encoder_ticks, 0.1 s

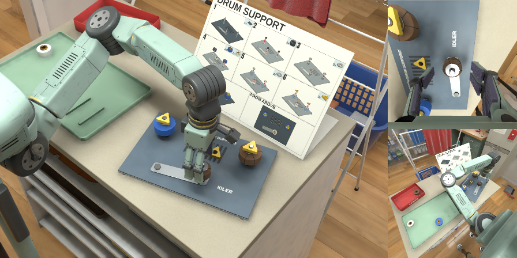R joints -8 113 74 107 64 98 -31, 498 -341 80, 0 0 -100, -96 -28 0, 79. Torso joints 578. Base. Camera -75 -801 980, 52 44 -73, 65 -76 0
1962,3328,2890,3268,2771,3158,1700,79,578,0,0,2048

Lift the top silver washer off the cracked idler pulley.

1961,3327,2892,3270,2773,3156,1700,42,578,0,0,2048
